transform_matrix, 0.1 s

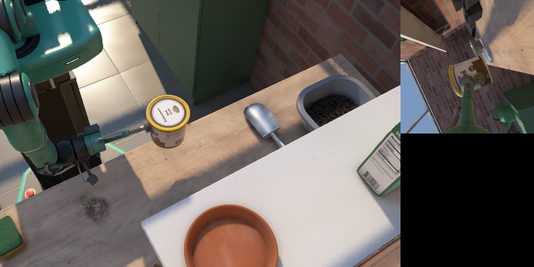R 337 221 184, 15 99 4, -32 8 -94, 0. Camera 891 -22 1112, -43 32 -85, 51 86 6
matrix: 0.935 -0.321 0.147 0.337 -0.127 0.085 0.988 0.221 -0.330 -0.943 0.039 0.184; gripper: 0.000

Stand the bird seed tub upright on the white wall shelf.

matrix: 0.937 -0.319 0.145 0.352 -0.120 0.096 0.988 0.227 -0.329 -0.943 0.052 0.236
